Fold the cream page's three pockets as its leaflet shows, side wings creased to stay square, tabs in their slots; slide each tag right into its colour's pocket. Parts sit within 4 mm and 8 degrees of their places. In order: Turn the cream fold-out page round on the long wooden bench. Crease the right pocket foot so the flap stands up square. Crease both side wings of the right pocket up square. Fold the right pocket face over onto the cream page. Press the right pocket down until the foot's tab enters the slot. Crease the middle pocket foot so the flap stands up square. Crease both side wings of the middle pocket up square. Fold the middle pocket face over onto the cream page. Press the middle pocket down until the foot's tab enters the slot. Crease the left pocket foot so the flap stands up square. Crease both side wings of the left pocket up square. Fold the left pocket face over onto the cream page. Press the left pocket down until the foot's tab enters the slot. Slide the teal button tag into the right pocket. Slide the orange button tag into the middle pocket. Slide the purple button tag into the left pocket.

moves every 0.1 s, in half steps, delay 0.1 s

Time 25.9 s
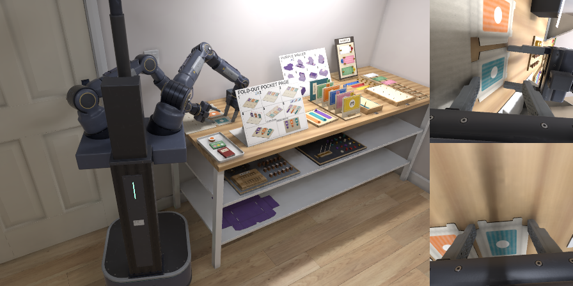C532 R528732695472595484548500413078e489628677 L510723685576550542543413524063e422631642

hold
hold
R499498498500500500493
hold
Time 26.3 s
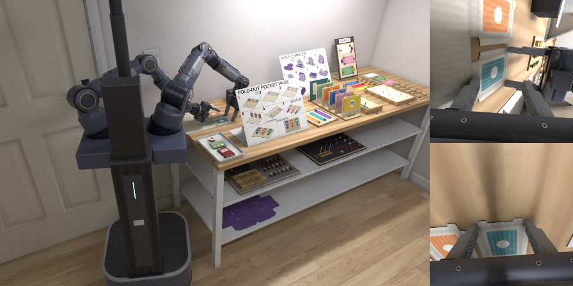C532 R528732695472595484548500413066e489628677 L510723685576550542543413524063e422631642

R499498498500500500493
hold
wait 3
R498494497
R498482497e493492500
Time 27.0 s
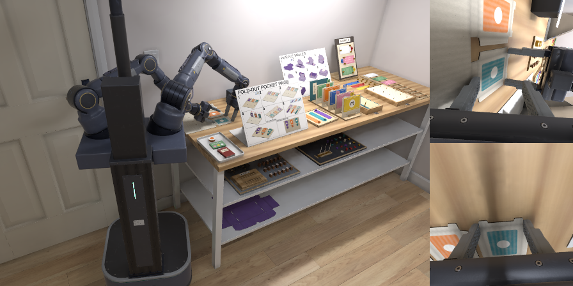C532 R528732695471595484549500413065e489628677 L510723685576550542543413524063e422631642

R497464495499500503500e492484498
R490446492497500507500
R481434489494500509500
R468428481493500514504
